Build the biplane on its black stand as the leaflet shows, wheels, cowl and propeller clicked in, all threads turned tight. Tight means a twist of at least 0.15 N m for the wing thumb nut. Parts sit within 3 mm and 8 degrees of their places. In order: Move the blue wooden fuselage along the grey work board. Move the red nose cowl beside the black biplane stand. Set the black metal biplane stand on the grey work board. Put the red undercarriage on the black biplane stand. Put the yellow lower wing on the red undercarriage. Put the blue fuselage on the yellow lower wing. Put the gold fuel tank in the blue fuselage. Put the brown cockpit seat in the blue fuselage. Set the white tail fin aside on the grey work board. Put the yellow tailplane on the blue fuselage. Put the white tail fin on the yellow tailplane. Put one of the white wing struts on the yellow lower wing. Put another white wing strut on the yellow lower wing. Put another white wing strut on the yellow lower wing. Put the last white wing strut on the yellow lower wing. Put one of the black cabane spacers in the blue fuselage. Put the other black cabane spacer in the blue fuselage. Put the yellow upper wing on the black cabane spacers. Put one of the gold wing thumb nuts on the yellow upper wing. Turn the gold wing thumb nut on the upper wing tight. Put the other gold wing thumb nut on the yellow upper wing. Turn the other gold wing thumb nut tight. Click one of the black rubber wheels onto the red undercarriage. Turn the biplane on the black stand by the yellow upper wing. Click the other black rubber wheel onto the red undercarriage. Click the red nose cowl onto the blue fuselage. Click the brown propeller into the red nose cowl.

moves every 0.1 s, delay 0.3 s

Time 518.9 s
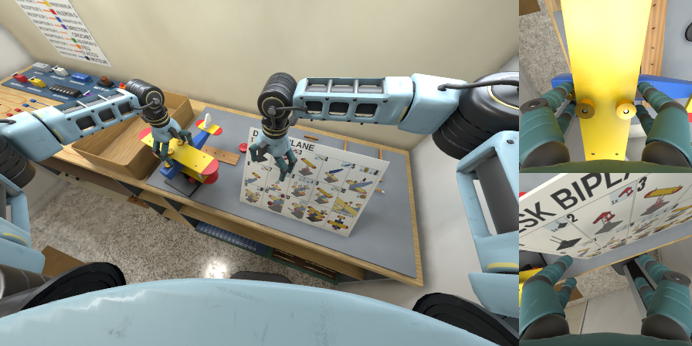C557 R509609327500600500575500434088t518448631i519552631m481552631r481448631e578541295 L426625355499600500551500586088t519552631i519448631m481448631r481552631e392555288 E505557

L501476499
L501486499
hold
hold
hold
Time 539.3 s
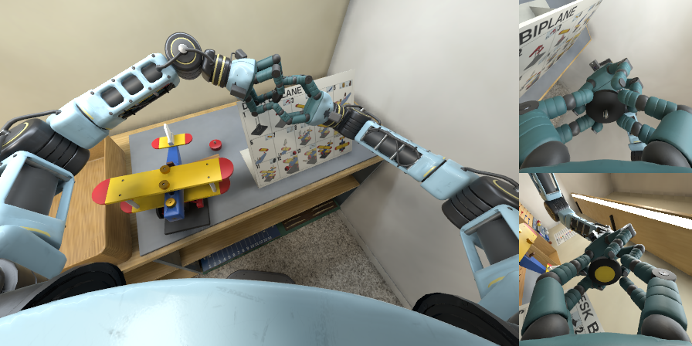C557 R513565346408462505536420547040t518472631i519528631m481529631r481472631e601576277 L514566347593537499537408487026t519521608i519479609m481478609r481522609e406561298 E505557

Rt500513494i500478490m500478491r500522491
Rt500520491i500468484m500468485r500532485
Ri500470486
Rt500517493
Rt499514495i500475489m500474489r500527489
Rt499510497i500480492m500479492r500521492
hold
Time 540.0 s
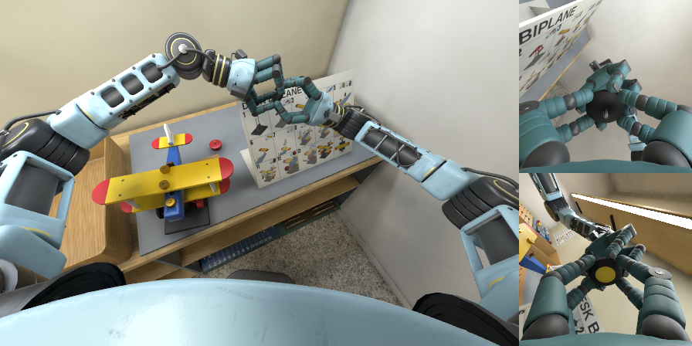C557 R513565346408462506536420547026t519479630i519521630m481523631r481477631e601576277 L514566347593537499537408487026t519521608i519479609m481478609r481522609e406561298 E505557

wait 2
Lt500496498i500509495m500510495r500489493
Lt500500499i500500499m500499500r500501500
Lt500502500i500498500m500498500r500502500
Lt500503501i500497501m500497501r500502501
Lt500505503i500495503m500496503r500504503
Lt500505504i500495503m500496503r500504503
Li500496503m500496503
Lt500501501i500499501m500498501r500501501
hold
Lm500501500
hold
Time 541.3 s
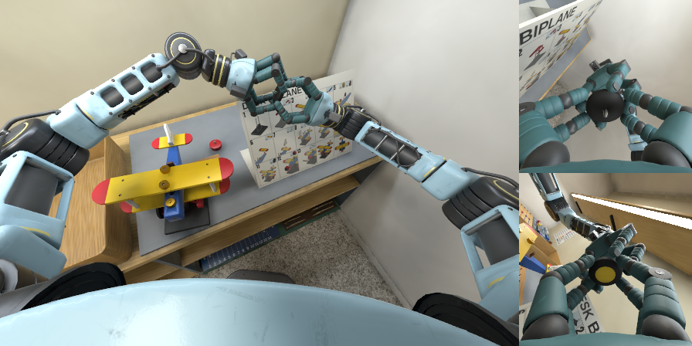C557 R513566346408462506536420547026t519479630i519521630m481523631r481477631e601576277 L514566347593537499537408487040t519528612i519472612m481472613r481528612e406561298 E505557

hold
R505507494498498499500 L488495499t500511511i500486514m500486514r500514514
R508516487495496497500 L475491498501501501500t500523519i500473519m500473519r500527519
R500530474488493494500 L460491492506503506500t500524516r500527516
R488540462481490491500 L451496486511506512500i500482507m500482507r500520507
R478546454477487489500 L451504480516509518500t500509502r500509502
R474549451475486489500t500513496i500477491m500476490r500525490 L456511478518511521500t500505500r500503500
R472549451474487488500t500515495i500474489m500473488r500528488 L462515477519513523500m500498500
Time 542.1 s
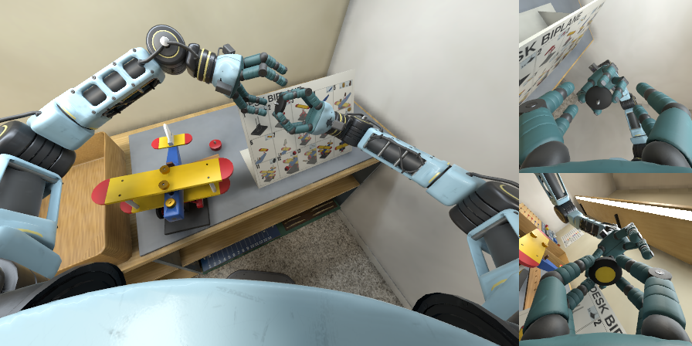C557 R513575339405468503527425560026t519478630i519521630m481523631r481477631e604576273 L502564345590543499542411480091t518553631i519446631m481446631r481555631e399559294 E505557

R472549451474487488500t500517494i500472487m500470486r500531485 L465518477518515524500
R473549452474488487500 L466518477517517524500
R473549452474489486500 L466518477516518524500
R472548452474489486500 L465518477515519524500
R472548451474490486500 L465518476514519524500
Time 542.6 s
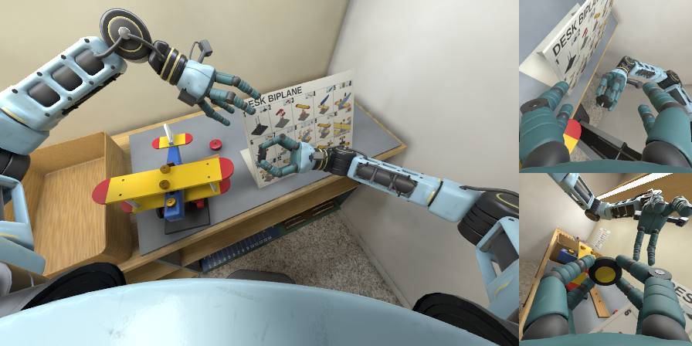C557 R501597318401484494502452588026t519479630i519521630m481522630r481477631e605578271 L484571336571570500560438449100t518558631i519442631m481442631r481558631e390554287 E505557

R472549452474490485500 L465518476512520524500
R471549454474491485500 L466518476511521525500
R466548465475492485500 L466519477509522525500
R462545481478493486500 L466519477507523524500
R461533504485496490500 L466519477505523524500
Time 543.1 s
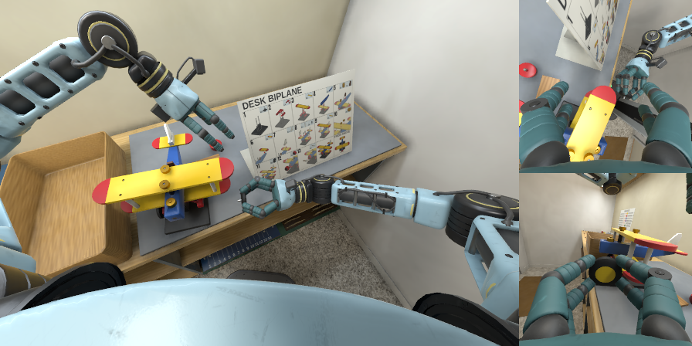C557 R488619297402500482482493598026t519479630i519521630m481522630r481477631e600582274 L468580326543590500556473422100t518558631i519442631m481442631r481558631e386551282 E505557

R465520523 L467520477504523523500
R474510528 L471524479503521521500
R483504523500500499500 L477528483502517517500
R491501513 L486528488500510511500
L494523494
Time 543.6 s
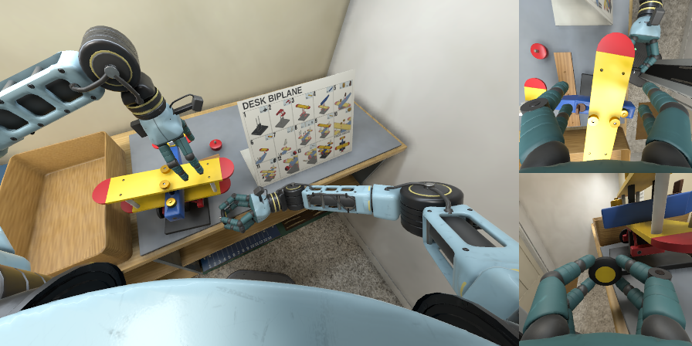C557 R472633298404507475476517596026t519479630i519521630m481522630r481477630e582587283 L453589317510600500532497405100t518558631i519442631m481442631r481558631e384551278 E505557

L500515497
R501499500
Rt499516494i501471487m501471486r501531485
hold
hold
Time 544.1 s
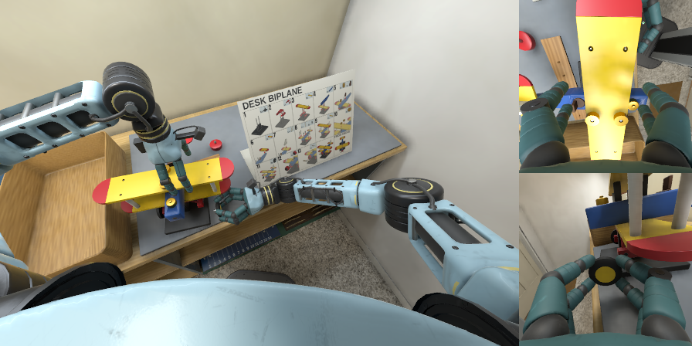C557 R470634302404508474476517596026t519479630i519521630m481522630r481477630e578587284 L449598314500600500523500403100t518558631i519442631m481442631r481558631e383553277 E505557

Ri501471487m501471486r501531485
Ri501471487m501471486r501531485
R502500499i501471487m501471486r501531485
Ri501471486m501471486r501531485 L502499499
Ri501471487m501471486r501531485
Ri501472487m501471486r501531485
Ri501471487m501471486r501531485
Ri501471487m501471486r501531485
R500499500t499518493i501469485m501468484r501534483 L500500499t500494500i500506500m500505500r500494500
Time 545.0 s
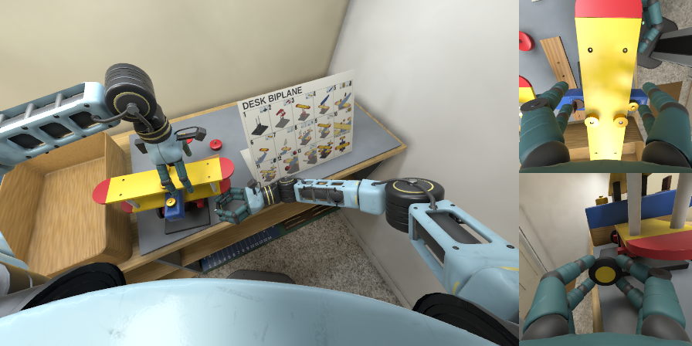C557 R470634302404508475476516596026t519479630i519521630m481522630r481477631e578587284 L449598314500600500523500403100t518558631i519442631m481442631r481558631e383553277 E505557

R498499503t499519492i501467483m501466482r501535481 L501505498501501501500t500488500i500512500m500511500r500488500
R494499506500501500500t499520492i501466483m501466482r501536481 L501511497t500488500i500512500m500511500r500488500
R489499511i501466482m501465481r501536480 L502510497t500488493i500512495m500511498r500488496
R486499515500502500500i502466482m502465481r501536480 Lt500493495i500510491m500511491r500490491
R485499515i502466482m502465481r502536480 Lt500495494m500505497
R486499513i502466482m502465481r502535481 Lt500495501i500507501m500508499r500493501
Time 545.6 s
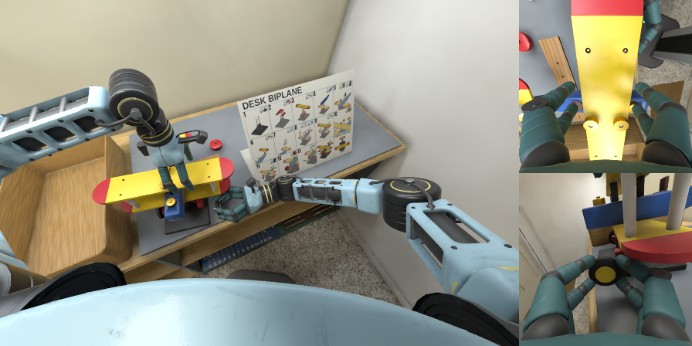C557 R468634305403508475477517596025t519479630i519521630m481522630r481477630e576587285 L449601314499600500522500403074t518544630i519454630m481453631r481546631e383554277 E505557

R488500507500501500500i502466482m502465481r502535481 Lt500494501i500507503m500507503r500493504
R491500502i502466482m502465481r502535481 Lt500494498i500507500m500509499r500493500
R495500499i502466482m502465481r502535481 Lr500493498
Ri502466482m502465481r502535481
Ri502466482m502465481r502535481 Lt500498499i500504499m500506499r500496499
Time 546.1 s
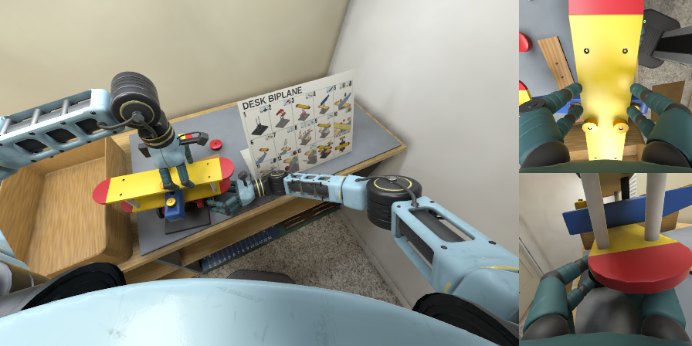C557 R462634310403507476478517596025t519479630i519521630m481522630r481477630e568588286 L450601314500600500522501403058t518537626i519464627m481460628r481539627e383554278 E505557

Ri502466482m502465481r502535481 Lt500497499i500505499m500506499r500494499
Ri502466482m502465481r502535481 Lt500497499i500506499m500508499r500493499
Ri502466482m502465481r502535481 Lt500497499i500507498m500508498r500491498
Ri502466482m502465481r502535481 Li500509497m500508498r500490497
R500499499i502466482m502465481r502535481 L501502498t500497499i500510497m500509498r500489497
R497499498i502466482m502465481r502535481 L501503498t500508500i500494497m500494496r500503497
R495499497i502466482m502465481r502536481 L501504497t500508500i500493496m500492495r500503496
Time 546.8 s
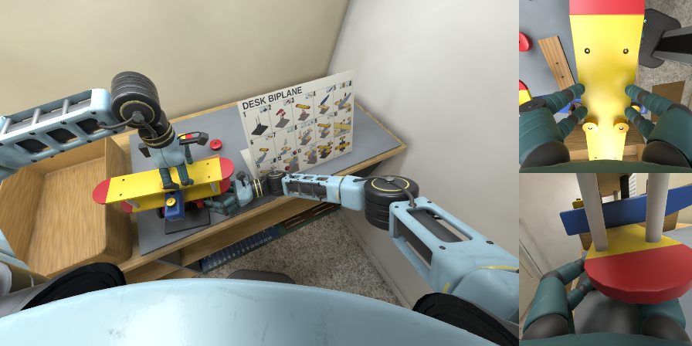C557 R461634310403508477478517596025t519479630i519521630m481522630r481477630e568588286 L450601314499600501523501403049t519532622i519466625m481466625r481536625e383554277 E505557

Ri502466483m502465482r502536481 Li500492496m500492495r500504496
R499499499i502466483m502465482r502535481 Lt500506500i500497499m500496498r500503498
Ri502466482m502465481r502535480 L501503498500501500500t500507501i500500501m500500501r500501501
Rt499519493i502466482m502465481r502536481 L501502498t500507501r500499501
Ri502466482m502465481r502535481 Lr500499501
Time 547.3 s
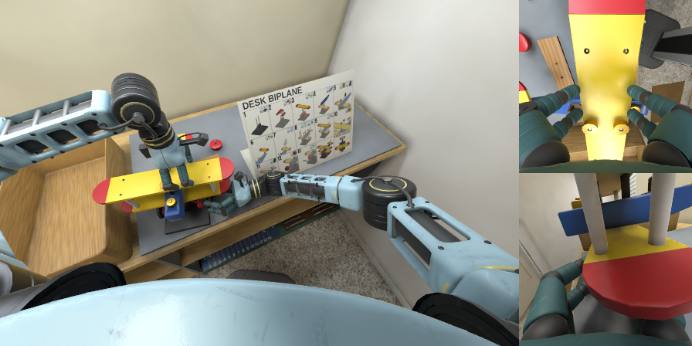C557 R460634309403508477478517596025t519479630i519521630m481522630r481478630e567588286 L450602314500600500523500403059t519535621i519460621m481460620r481540621e383554277 E505557

Ri502466482m502465481r502535481
Ri502466483m502465482r502535481 L501500499500500500500t500499500i500501500m500501500
Ri502466482m502465481r502535481 Lt500498500m500502500r500499501
Ri502466482m502465481r502535481 Li500502500
Ri502466482m502465481r502535481 Lt500498500
Ri502466482m502465481r502536481 Lt500498500
R499499499i502466482m502465481r502536481 Lt500498500
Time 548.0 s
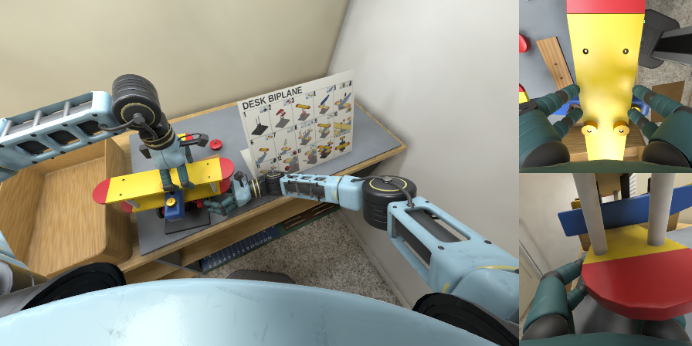C557 R460634309403508477478517596025t519479630i519521630m481522630r481478630e567588286 L450602314500600500522500402064t519541622i519460622m481460622r481539622e383554277 E505557

R496499498i502466482m502465481r502536481 L501503499t500498500m500502500
R492499496i502466482m502465481r502536481 L501505499
R489499496i502466483m502465482r502536481 L501506499
R489499496500500501500i502466483m502465482r502536481 L500507499r500499500
R492499496i502466483m502465482r502536481
Ri502466483m502465482r502536481
R492499497i503466483m502465482r502536481 Li500502501
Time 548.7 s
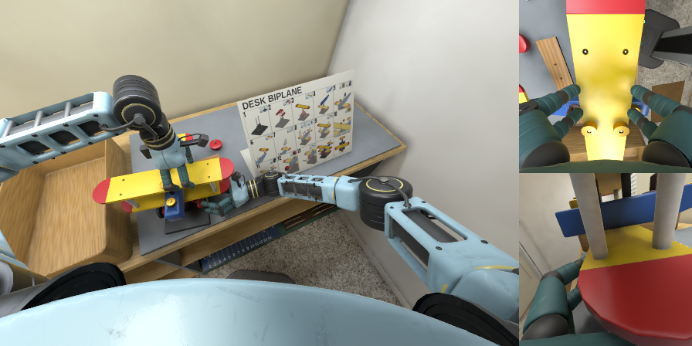C557 R458634309403507477479516596025t519479630i519521630m481522630r481478630e564588286 L449603314500600500522500402062t518539622i519460622m481460622r481539622e383554277 E505557

Ri503466483m503465482r502536481
Ri503466483m503465482r503536481 Lm500503501
R491499496t499524489i502460475m502459474r502542473 Li500503501
R488499496t499527487i502457471m502456470r502545469 Lr500498501
R485499495t499529485m500456471r500544471
Ri500457471m500457472
R486499495t499528485
Lt500498501
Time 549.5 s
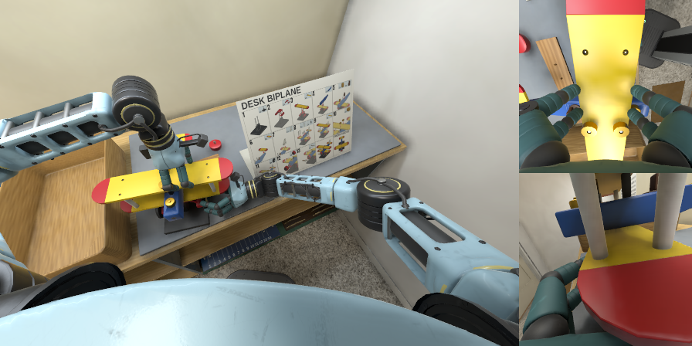C557 R456634309403507477479516596024t519480629i519520630m481521630r481478630e563589286 L449603314500600500522500402062t518539622i519461622m481461622r481539622e382554277 E505557

hold
Lr500498502
R489499496 Lm500504500
R497499498 Lr500498501
R503499500500500500500
R504499500 L499507499i500504500
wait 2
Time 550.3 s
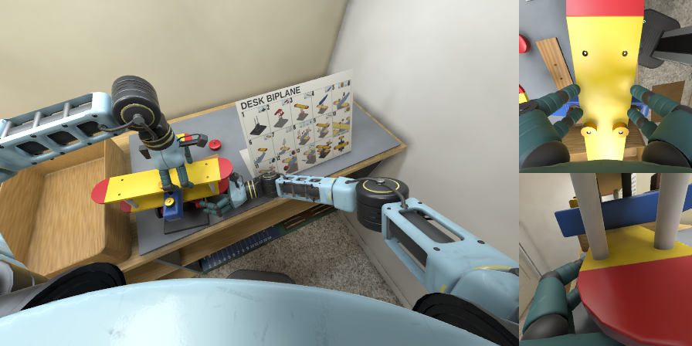C557 R457634309403507477479516596024t520480629i519520630m481521630r481478630e563589286 L449602314500600500522500402062t518539622i519461622m481461622r481539622e382554277 E505557

hold
R501499499t499519492i500469484m500469484r500532484 L499503499t501504508i500495511m500496511r500506511
R500499499t500505499i500492498m500492498r500508498 L500500499t501511511i500488512m500489512r500513512
Rt500498500i500501500m500501500r500498500 L500501499t501512510i500486510m500487511r500514510
Rt500497500i500503500m500503500r500497500 L501500499t501510504i500490504m500491504r500508503
Rt500495500i500506500m500505500r500495500 Lt499504499i500497499m500496499r500502498
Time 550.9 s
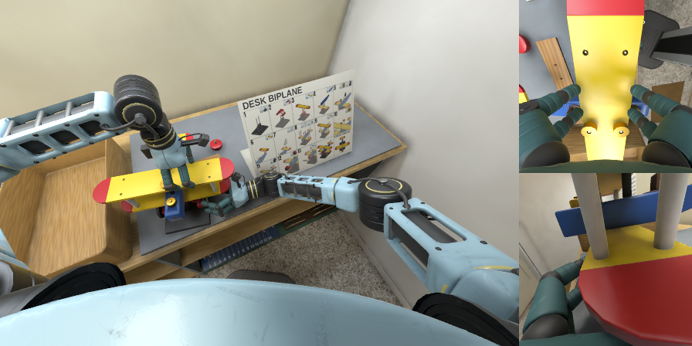C557 R458634309403507478479516596025t520480629i519521630m481522630r481478630e565589286 L450602314500600500522500402069t519542627i519458627m481458627r481544628e383554278 E505557

Rt499493501i500508500m500507500r500495500 L501498498t499500498m500500498r500499498
Rt499492502i500508501m500507501r500495501 Li500502498m500501498
Rt499496502i500504501m500504501r500497501 Lt500499499r500499499
Rt499499501i500504501 Lm500500499
hold
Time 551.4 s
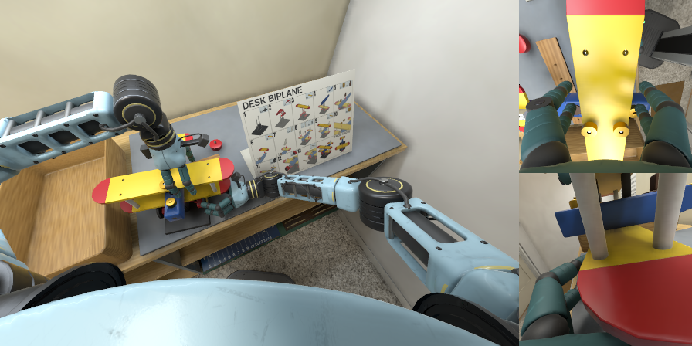C557 R458634309403507477479516596039t520472630i519528630m481528630r481471630e565588286 L450602314500600500522500402089t519553632i519447632m481448632r481553632e383554277 E505557

Rm500499500
hold
Ri500504501
hold
hold
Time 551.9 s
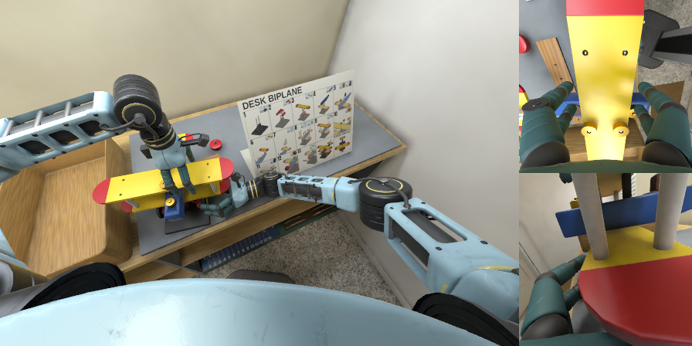C557 R458634309403507477479516596043t518470631i519529631m481531631r481469631e565589286 L450602314500600500522500402087t519552631i519448632m481448631r481552631e383554277 E505557

Ri500504500
hold
hold
hold
Ri500505501
hold
hold
hold
Ri500504500
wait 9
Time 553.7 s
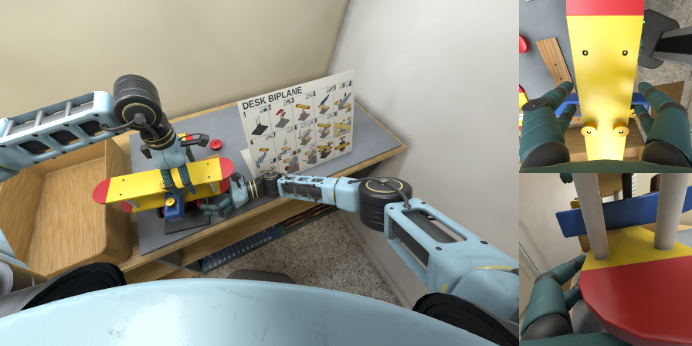C557 R458634309403507477479516596045t518470631i519531631m481530631r481469631e565589286 L450602314500600500522500402087t519552631i519448632m481448631r481552631e383554278 E505557

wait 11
Ri500503501
hold
hold
hold
hold
hold
hold
hold
hold
Ri500504500
hold
hold
hold
hold
hold
hold
hold
hold
hold
Ri500503500
hold
hold
hold
hold
hold
hold
hold
R514501501500500500500 L501489499
R527501499 L501479499
R540501481 L501475499
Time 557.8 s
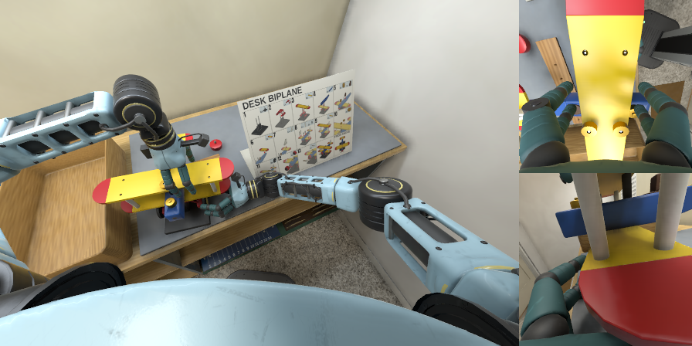C557 R458634309403507477479516596045t518470631i519531631m481530631r481469631e565589286 L450602314500600500522500402087t519552631i519448632m481448631r481552631e383554277 E505557

R544498459i500499500 L502478498
R546493443502500500500i500498500 L502485498
R546488442505499499500
R551481462514498496500i500498500
R557477487523497492500
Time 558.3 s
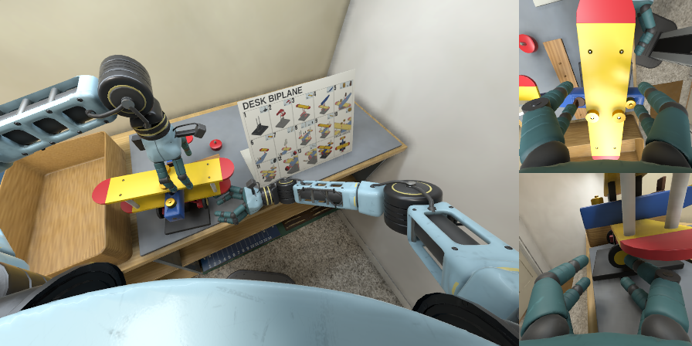C557 R473634298403508478480515597046t518470631i519532631m481530631r481469631e583587281 L450594314500600500522500402087t519552631i519448632m481448631r481552631e384552278 E505557

R560475509530495490500
R559475520532493488500
R558475525533491488500
R557475527533490487500
R557475527532488487500
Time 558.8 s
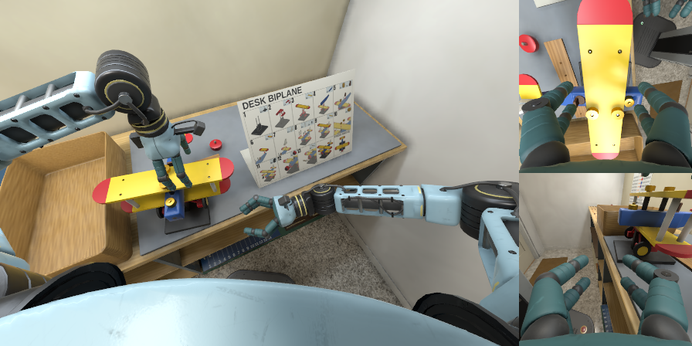C557 R497625292406526480476485596045t518470631i519531631m481530631r481469631e607570274 L450593314500600500522500402087t519552631i519448632m481448631r481552631e384552278 E505557

R557475527532487487500
R557476528531486486500
R557476528530485486500
R557476528529483485500
R557476528528481484500
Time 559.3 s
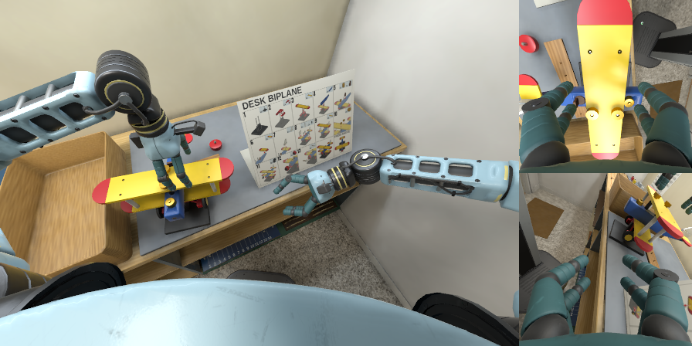C557 R522615304416553485455449574045t518470631i519531631m481530631r481469631e617550266 L450593314500600500522500402087t519552631i519448632m481448631r481552631e384552278 E505557

R557476528527480484500
R557476528526480484500
R557476528525478483500
R557476528524477482500
R557476528522476482500
